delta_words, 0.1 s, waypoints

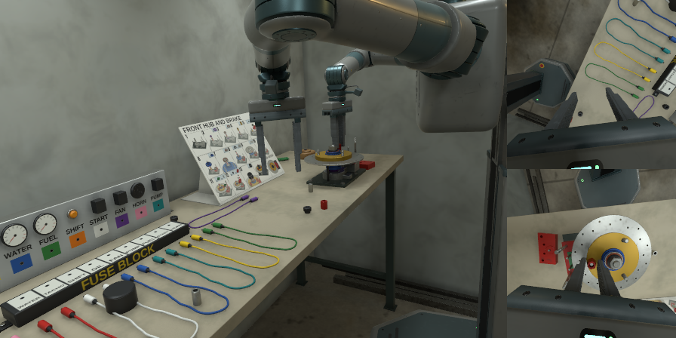R 306 267 1354, 0 100 0, -75 0 -66, 28. L 48 210 837, 0 100 0, -100 0 -1, 70. Base. Camera 394, -2 24 97, 100 9 0

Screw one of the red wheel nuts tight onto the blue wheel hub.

R left 1 tipaway 0 close 28 L right 0 tipaway 0 B500500500
